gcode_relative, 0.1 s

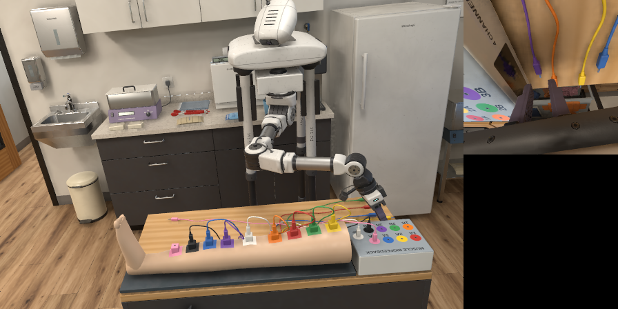R 776 276 918, 13 42 -90, -99 -1 -15, 25. Base. Camera 1872 -174 1712, -91 -4 -42, 0 100 -9

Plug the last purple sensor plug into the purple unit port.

G91 G1 X1.0 Y0.2 Z-3.6
